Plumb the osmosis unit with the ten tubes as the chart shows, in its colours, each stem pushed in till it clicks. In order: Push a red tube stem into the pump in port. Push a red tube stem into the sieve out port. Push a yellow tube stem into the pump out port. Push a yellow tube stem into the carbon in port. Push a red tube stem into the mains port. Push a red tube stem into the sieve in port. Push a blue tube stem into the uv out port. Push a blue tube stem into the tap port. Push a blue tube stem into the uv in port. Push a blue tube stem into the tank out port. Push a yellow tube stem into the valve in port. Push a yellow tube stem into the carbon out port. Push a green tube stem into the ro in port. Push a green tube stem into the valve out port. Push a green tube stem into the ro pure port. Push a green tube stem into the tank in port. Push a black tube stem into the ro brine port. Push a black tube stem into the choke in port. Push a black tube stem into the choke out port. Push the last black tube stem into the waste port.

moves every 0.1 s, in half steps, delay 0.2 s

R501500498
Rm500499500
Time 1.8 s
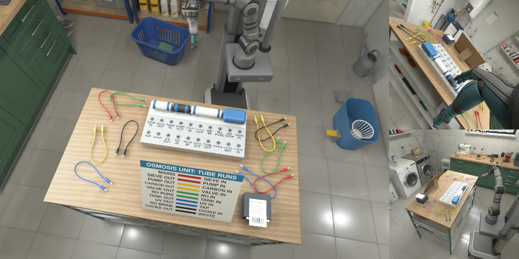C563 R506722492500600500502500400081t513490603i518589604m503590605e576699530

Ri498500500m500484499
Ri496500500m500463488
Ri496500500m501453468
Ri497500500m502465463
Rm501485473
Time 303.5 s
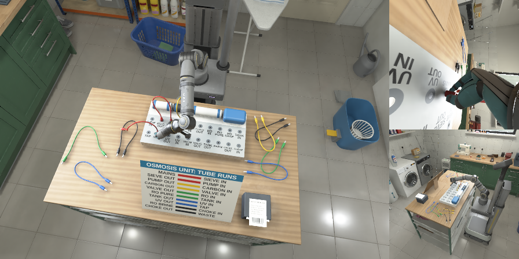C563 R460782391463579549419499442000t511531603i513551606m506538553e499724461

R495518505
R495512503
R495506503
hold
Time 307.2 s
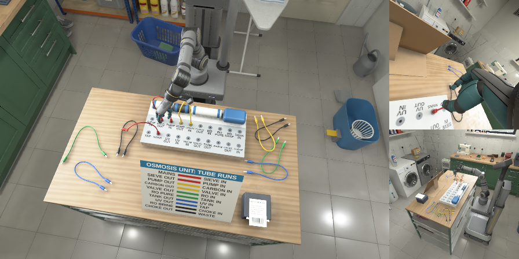C563 R475734386506599485419495441017t513519604i513561605m506536562e503707487

R563436470460496464500
R547446467468498468500
R529464465474498474500
R514478466481498480500
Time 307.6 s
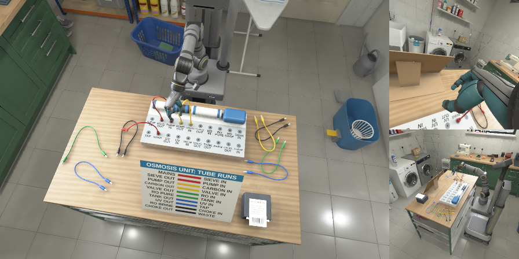C563 R488721381528587460420499440017t513519604i513561605m506536562e505706491

R505488476
R499494489495500495500
hold
hold
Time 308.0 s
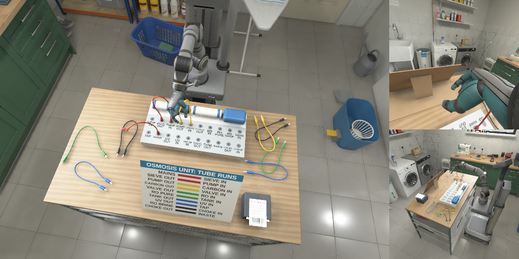C563 R491717376538579452421501439017t513519604i513561605m506536562e504706490

hold
hold
R508512517501492504500
R517522534504482507500
R529534558509466513500
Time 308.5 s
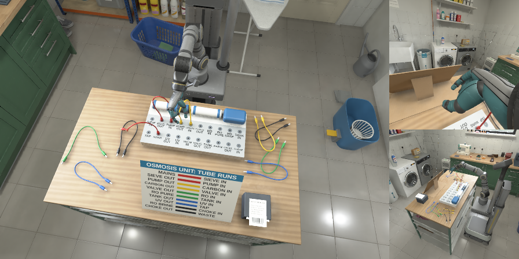C563 R491717376538579452421501439017t513519604i513561605m506536562e504706490

R534538572512454518500
R534538576509444519500
R533532576505438520500
R530526571501436519500
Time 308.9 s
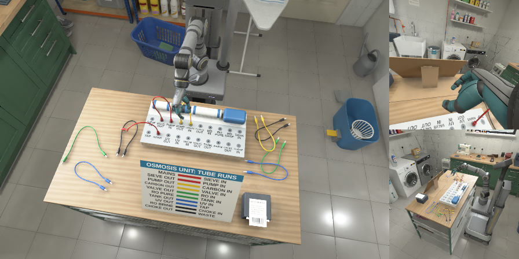C563 R497724388540585466438497421017t513519604i513561605m506536562e512704500

R529520566499436518500
R526518561495436517500
R521518552494436515500
R507522519490436514500
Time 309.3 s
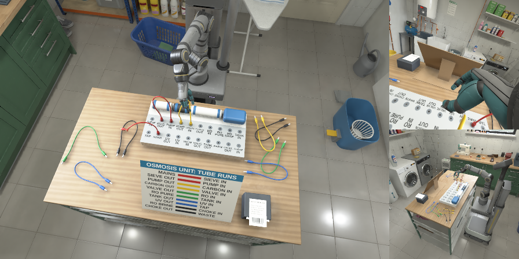C563 R502728401540589480473491404017t513519604i513561605m506536562e518704507

R493524481488436513500
R480524453486436513500
R477520443483436510500
R478516446479438509500
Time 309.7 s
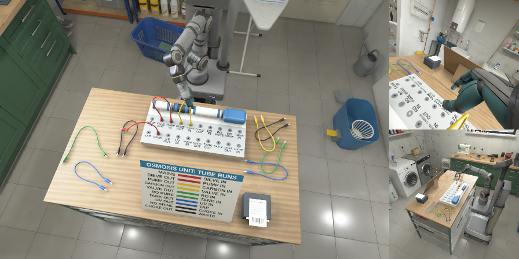C563 R503732401539592489512483402017t513519604i513561605m506536562e511704502

R478512446476440506500
R479512448474442505500
R479510448470444504500
R482510455470450502500
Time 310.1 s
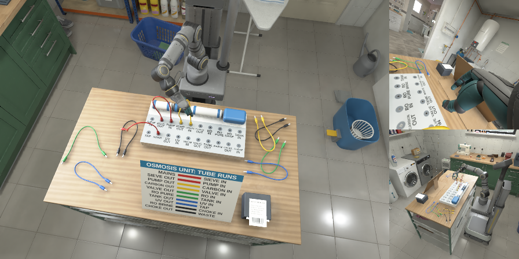C563 R499734391538592490548472417017t513519604i513561605m506536562e498708487

R484508462473458501500e442552440
R486506469477468500500e453546451
R486504475484478499500
R492502485490488499500
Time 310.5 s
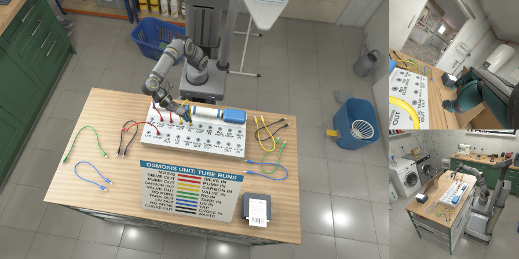C563 R496736384540590486568460439017t513519604i513561605m506536562e488717475

R498502493496494499500
hold
hold
hold
